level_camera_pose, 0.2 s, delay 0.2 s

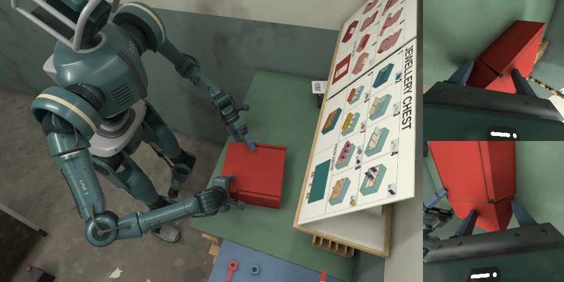R -32 984 497, 33 75 57, -9 62 -78, 77. L 38 986 679, 42 72 -55, 41 -69 -60, 84. Base. Camera 1041, -9 81 59, 99 11 0
R492746374533575557491562422077 L509747420542572445541431440084 B500500500

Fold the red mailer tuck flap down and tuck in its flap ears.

R492748374533574558491564423076 L510748420542572446542431441084
